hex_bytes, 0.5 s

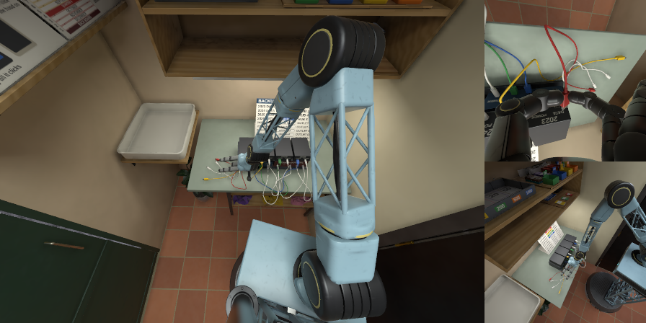R -1 864 524, -25 93 28, -97 -25 -3, 6, tips 0 -15 156, 30 126 156, 0 15 161, -30 126 155. Base. Camera 1000, 0 83 55, 100 0 0

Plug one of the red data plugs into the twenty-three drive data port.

70B75A98F7F2837891FFF800800800800800800800800800800800800800800800
